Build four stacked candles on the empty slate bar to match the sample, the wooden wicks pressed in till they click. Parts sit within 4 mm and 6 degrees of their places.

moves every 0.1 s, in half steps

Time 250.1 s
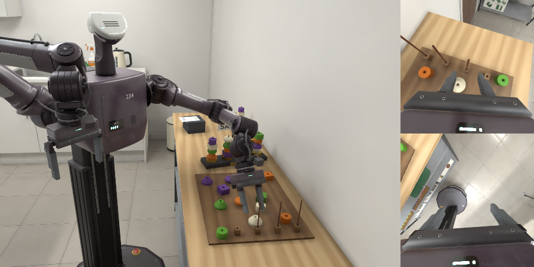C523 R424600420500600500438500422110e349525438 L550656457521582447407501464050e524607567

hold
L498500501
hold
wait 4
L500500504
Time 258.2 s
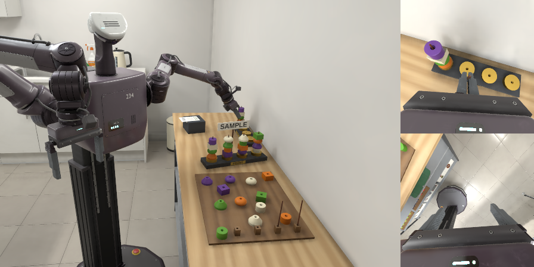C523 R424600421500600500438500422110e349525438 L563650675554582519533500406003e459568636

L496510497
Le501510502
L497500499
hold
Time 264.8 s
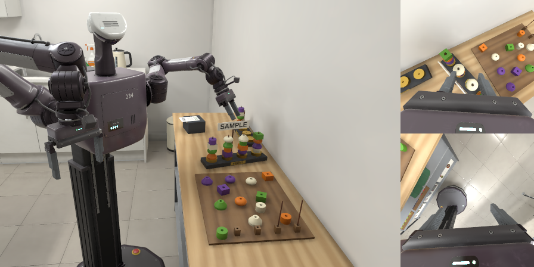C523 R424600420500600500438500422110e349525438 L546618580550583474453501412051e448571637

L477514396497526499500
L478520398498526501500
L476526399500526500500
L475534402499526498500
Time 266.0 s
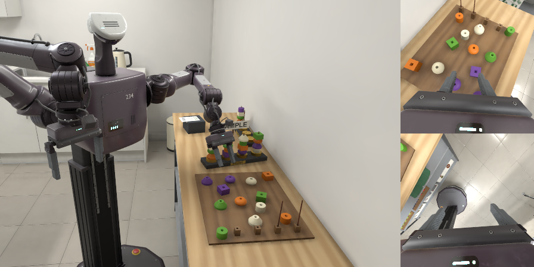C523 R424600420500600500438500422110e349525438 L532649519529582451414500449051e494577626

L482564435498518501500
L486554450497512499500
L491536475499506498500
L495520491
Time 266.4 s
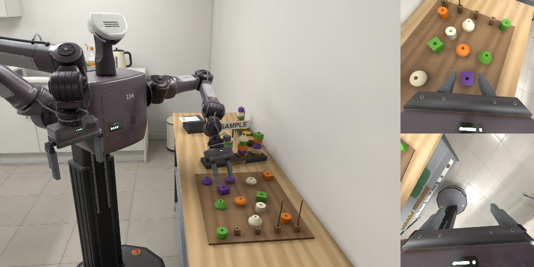C523 R424600420500600500438500422110e349526438 L530660510525582449410500456051e504583618

L497510499500502500500
hold
hold
L500498500
hold
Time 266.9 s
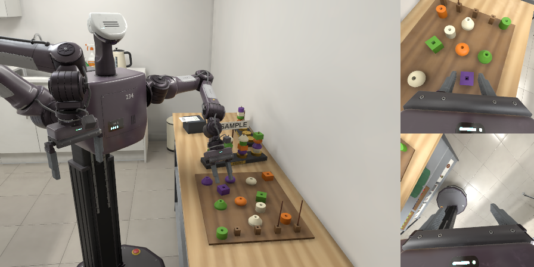C523 R424600420500600500438500422110e349526438 L530661509525582448410500457051e505584618

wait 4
L498500501
hold
hold
hold
L497512502
L497528502
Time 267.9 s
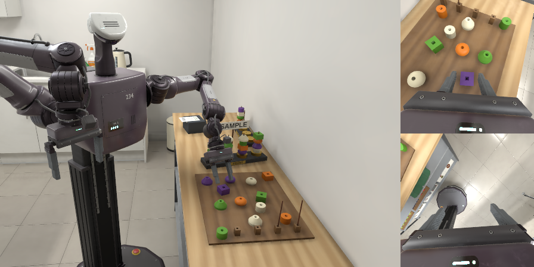C523 R424600420500600500438500422110e349526438 L529662510525582448410500457051e505584618

L498540501500498500500
L497544499
L497536499
L500520500
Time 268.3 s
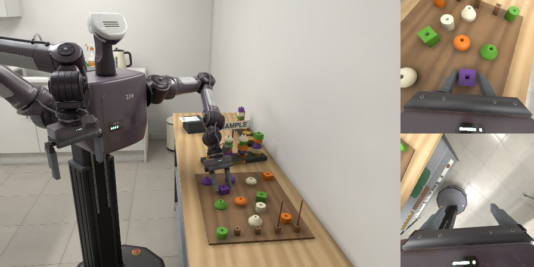C523 R424600420500600500438500422110e349526438 L530671509525582449410500456051e507586616

L498508501
hold
hold
L497498499500500500460
L497498499500500500460
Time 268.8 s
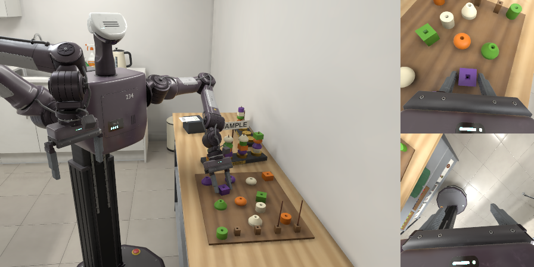C523 R424600420500600500438500422110e349526438 L529672509525582449410500456051e507587616

L498498501500500500460
hold
L498498501500500500460
L498500501499500498490
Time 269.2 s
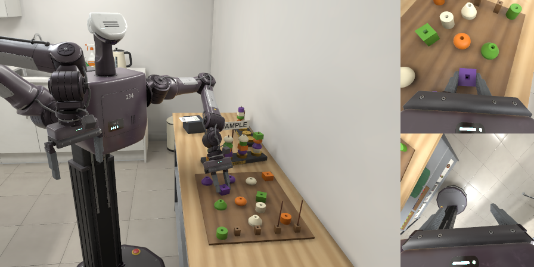C523 R424600420500600500438500422110e349526438 L529672509525582449410500456037e507587616

L498496501499500498490
L499482503500500500490
L503464505500498500500
L514442524500494500500
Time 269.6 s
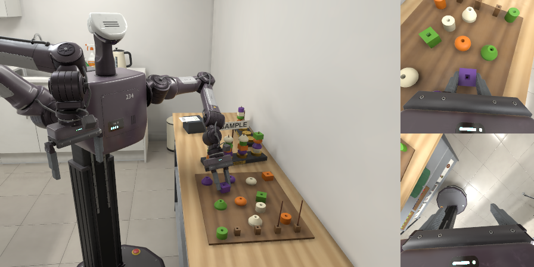C523 R424600420500600500438500422110e349526438 L530668510526582449410500456037e506585617

L526424543500490500500
L536420556500488500500
L541422562500486500500
L542424563500486500500
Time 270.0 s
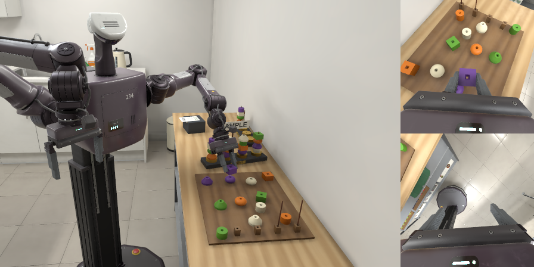C523 R424600421500600500438500422110e349526438 L538652521530582451415500448037e495577625

L543426565500484500500
L544428567500484500500e454490524
L545430569500484500500e459500521
L543434572500484500500e461496517
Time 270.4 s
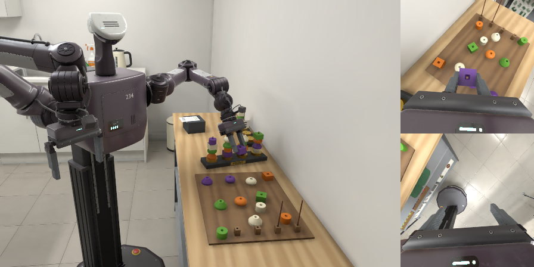C523 R424600420500600500438500422110e349525438 L548636536536582455422500438037e484574631

L539438579502482499500
L534446586502482499500
L530452591500480500500
L526460596500478500500
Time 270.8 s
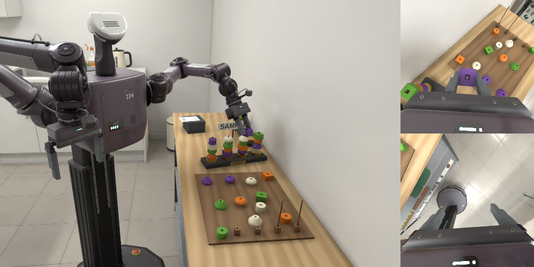C523 R424600420500600500438500422110e349525438 L556624554542582460431500427037e474572634

L522468600500478500500e455494509
L517476605500478500500e453500510
L511486606500478500500
L508492608502478499500
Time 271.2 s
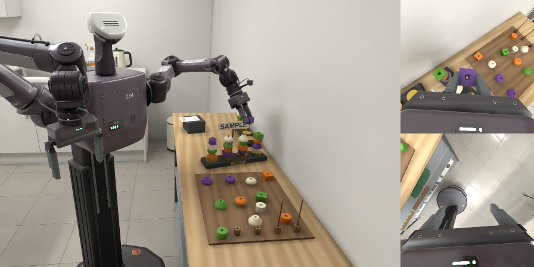C523 R424600421500600500438500422110e349525438 L561619577548582468444499417037e463571636

L503498608502478499500
L500504607500476500500
L496508608500476500500e461498499
L496508608502478499500e468504500
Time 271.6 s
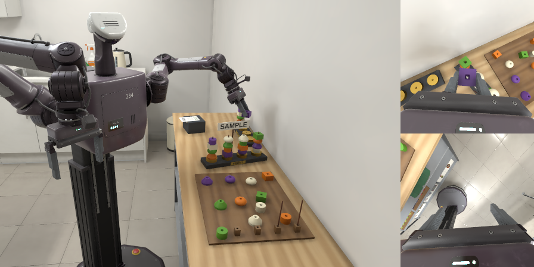C523 R424600421500600500438500422110e349525438 L561620601552582477460500408037e453569637

L496508608502478499500
L497508609500478500500
L495508610500478500500
L494508609500476500500
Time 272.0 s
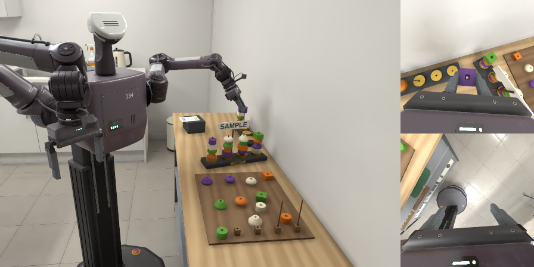C523 R424600421500600500438500422110e349525438 L561622626555582485475499403037e448569636

L496508608502476499500e496504500
L496508608502478499500
L493510607500478500500
L493510607500478500500
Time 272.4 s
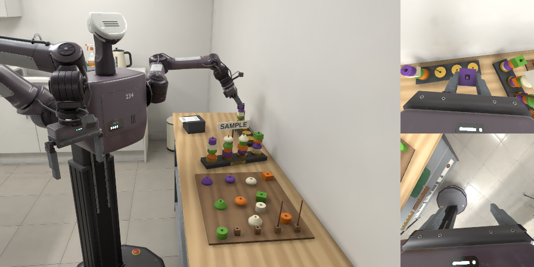C523 R424600421500600500438500422110e349525438 L561625650557582495493499400037e448569636

L495514606502478499500
L494518600502478499500
L494520588502480499500
L495518558502488499500
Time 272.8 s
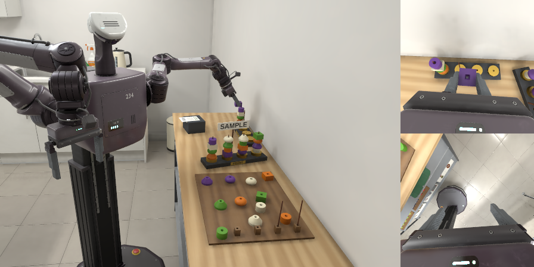C523 R424600421500600500438500422110e349525438 L560629672557582505508500400037e453569637

L498514529500494500500
L499508510
L498502501
L497500499
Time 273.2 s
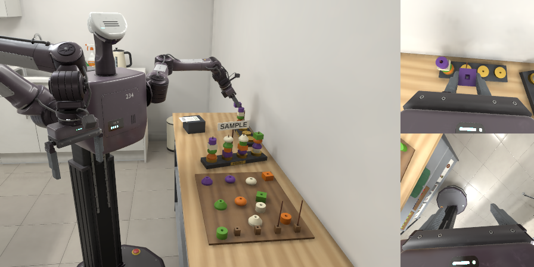C523 R424600421500600500438500422110e349525438 L561632676557582506511500401037e454569637

L497500502502498499500
hold
L497498499500500500500
hold
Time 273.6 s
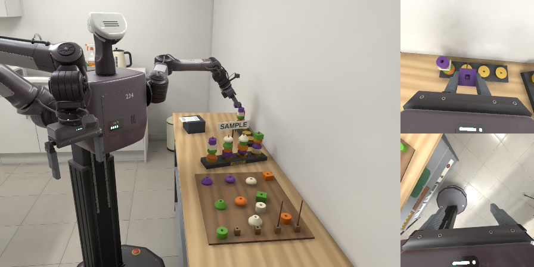C523 R424600421500600500438500422110e349525438 L560632676557582507512500401037e454569637

hold
hold
hold
L496496497
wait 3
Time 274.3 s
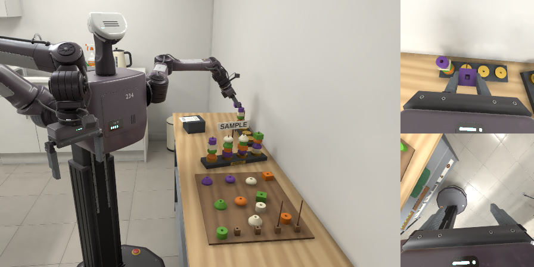C523 R424600421500600500438500422110e349525438 L560632676557582507512500401037e454569637

L517502502e523508501
L537506505e544514501
L549510505e558508497
L551514506
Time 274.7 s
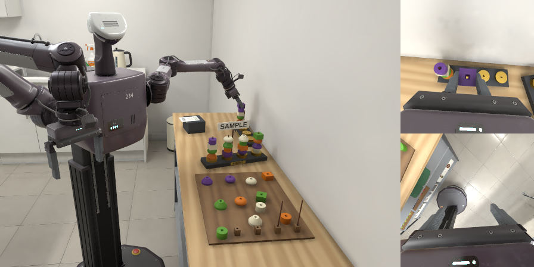C523 R424600421500600500438500422110e349525438 L567633677557582506512500401037e462571637

L533518502
L510522501
L497534502
L496550500
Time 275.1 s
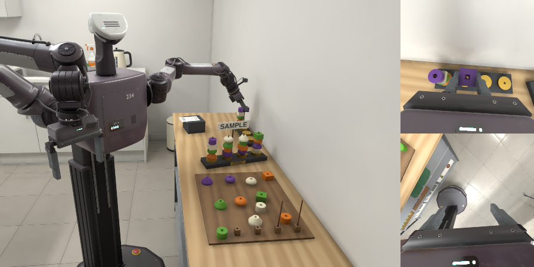C523 R424600420500600500438500422110e349526438 L572639677557582507512500401037e467573636

L497570499
L500584500
L500582500
L497572499e512534498
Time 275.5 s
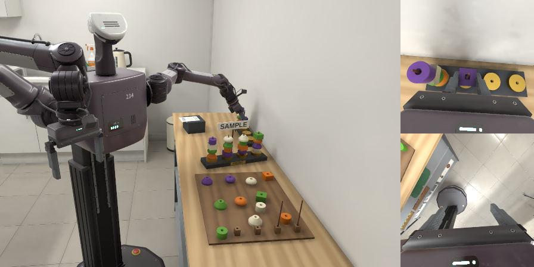C523 R424600421500600500438500422110e349525438 L573657677557582507512500401037e469579636

L495550498e507526496
L496528497e506516499
L496512497
hold
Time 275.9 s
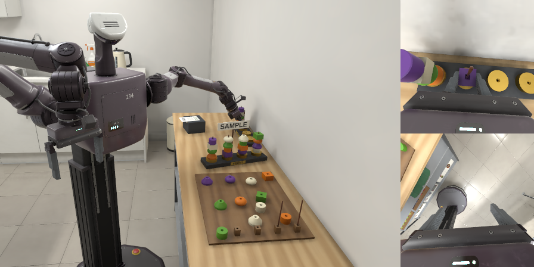C523 R424600421500600500438500422110e349526438 L572665677557582507512500401037e470583636

hold
hold
L497500499500500500518
hold
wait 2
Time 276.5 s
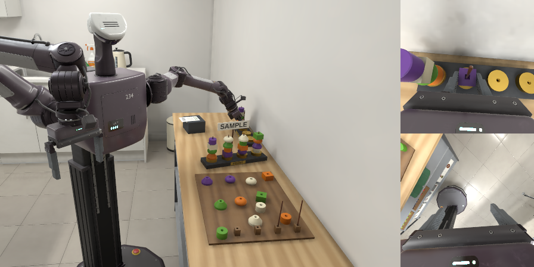C523 R424600421500600500438500422110e349526438 L572665677557582507512500401047e471583636

L499498498
hold
L497486499
L496468500
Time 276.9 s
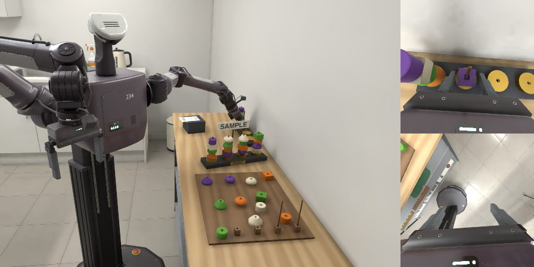C523 R424600421500600500438500422110e349526438 L573664677557582507512500401055e470583636

L496442500
L497414499
L498398492e487462501
L498392485500502500500e488466500
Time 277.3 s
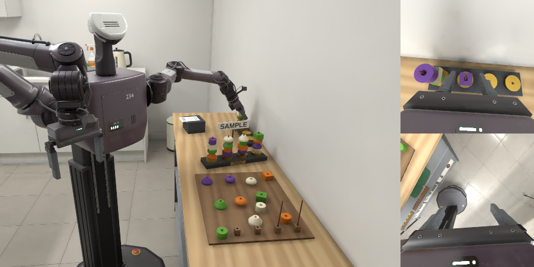C523 R424600421500600500438500422110e349525438 L572647677557582507512500401055e467576636

L500402470500504500500
L501420453498504501500
L501442433498506501500
L503464411500508500500
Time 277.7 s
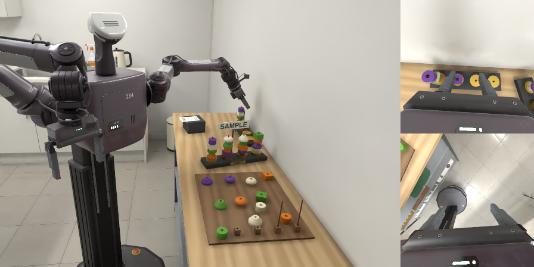C523 R424600421500600500438500422110e349525438 L573630667557582505509500400055e463570636

L504478400500508500500
L503482395499508498500e488508502
L504482392499510498500e492510502
L503484391500510500500e504502500
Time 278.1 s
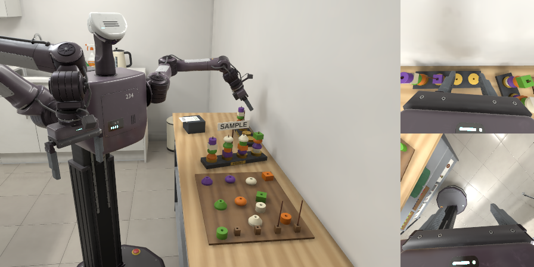C523 R424600421500600500438500422110e349525438 L574626644558582501502500400055e460570637

L503488391500510500500e509502500
L503492391500510500500e518508499
L503496391498510501500e524506498
L503500391498510501500e530504497
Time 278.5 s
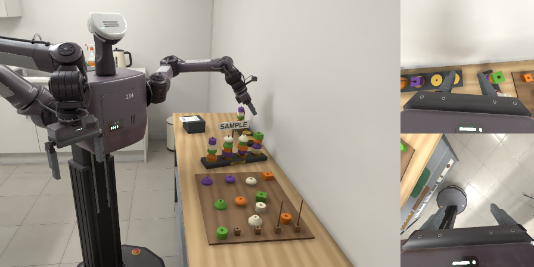C523 R424600421500600500438500422110e349525438 L575624619557582497495500400055e463571636

L503506391500510500500
L504508392499508498500
L504512392499508498500
L504516392500510500500
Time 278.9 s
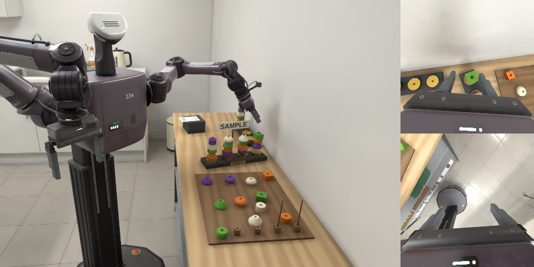C523 R424600421500600500438500422110e349525438 L577626595557582493488500401055e472572635

L502520393500510500500
L502522393500510500500
L502524393500510500500
L501526394500508500500
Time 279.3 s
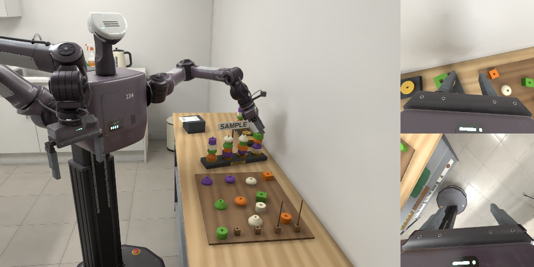C523 R424600421500600500438500422110e349525438 L578632572556582489481500402055e485574630

L502526396500508500500
L503526395500510500500
L503526395499510498500
L502528396499508498500
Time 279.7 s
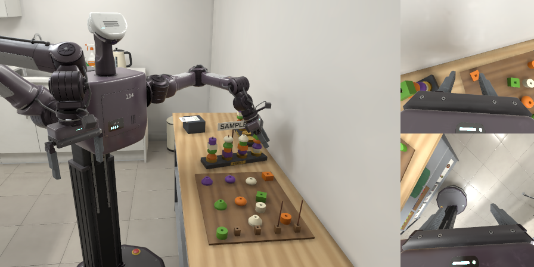C523 R424600420500600500438500422110e349525438 L579638548555582485474500403055e501579621

L502526396500508500500
L503526395500510500500
L503526395500510500500e559528428
L503526395500508500500e555524426
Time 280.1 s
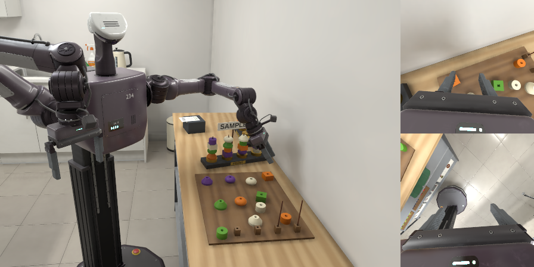C523 R424600420500600500438500422110e349525438 L580645525554582482468500405055e514586607

L503524395499508498500
L502528396499510498500
L502528396500510500500
L502526396500508500500
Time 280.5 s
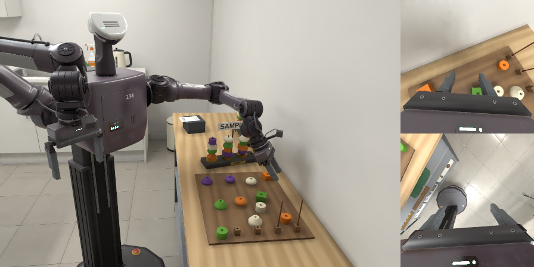C523 R424600420500600500438500422110e349526439 L581651502553582478461500408055e523592589

L502526396499508498500
L503526398499508498500
L502526401500508500500
L502524405500510500500
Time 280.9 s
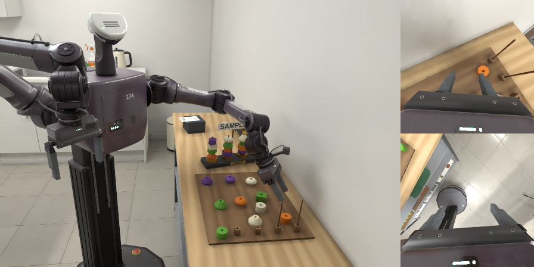C523 R424600420500600500438500422110e349526439 L582658479551582475456500410055e527596569

L503518423499508498500
L502508451
L501502477497502499500
L500500491
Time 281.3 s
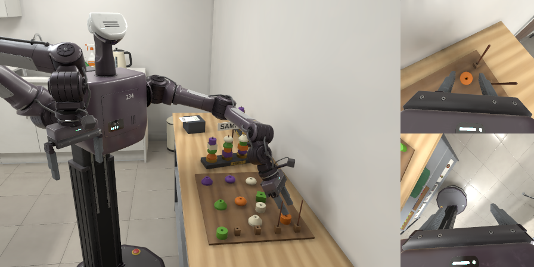C523 R424600420500600500438500422110e349526439 L582661466550582473452500412055e527598558

hold
hold
hold
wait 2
L497498504
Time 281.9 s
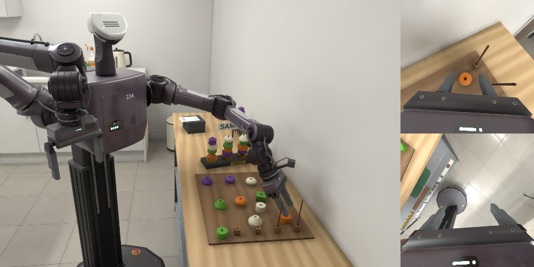C523 R424600420500600500438500422110e349526439 L582661466550582472452500412055e527598558

L498500505
hold
hold
hold
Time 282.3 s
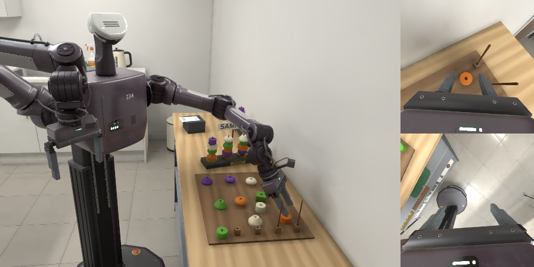C523 R424600420500600500438500422110e349526439 L582661466550582472452500412055e527598558

L499510503500500500495
L499526503
L499540503
L500544504
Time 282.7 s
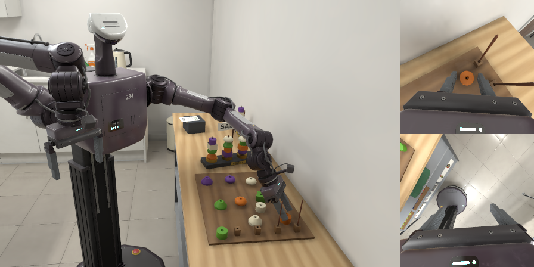C523 R424600420500600500438500422110e349526439 L583668466550582473452500412050e526600558

L500534504
L497520504
L497508504
hold
